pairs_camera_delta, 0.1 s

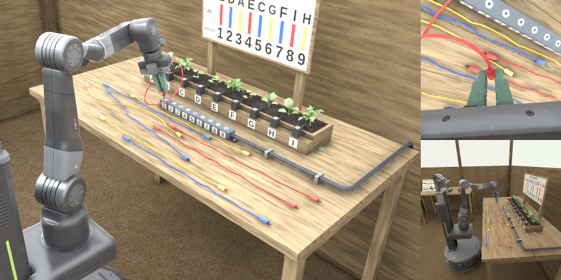R -171 -185 1738, 22 83 51, 95 -6 -31, 11. Base. Camera 866, 4 -87 -50

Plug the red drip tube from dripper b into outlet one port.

position x=+1 y=-38 z=+46 rotation rx=+15.7 ry=+9.8 rz=+2.1 grip=-11 | base forward=+0 left=+0 turn_left=+0.0
